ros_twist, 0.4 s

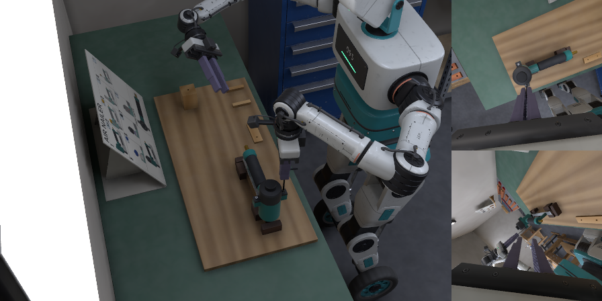R 510 -99 252, -15 94 -31, -70 -32 -63, 26. L 436 264 245, 0 0 -100, -23 -97 0, 3. Base. Camera 817 1168 1487, -16 -63 -76, -96 27 -3

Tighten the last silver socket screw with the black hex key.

right_twist: {linear: {x: 0.000, y: 0.000, z: 0.000}, angular: {x: 0.00, y: 0.00, z: 0.00}}
right_gripper: {position: 0.026}
left_twist: {linear: {x: 0.001, y: 0.003, z: 0.009}, angular: {x: 0.00, y: 0.00, z: 1.35}}
left_gripper: {position: 0.004}
cmd_vel: {linear: {x: 0.000, y: 0.000}, angular: {z: 0.000}}
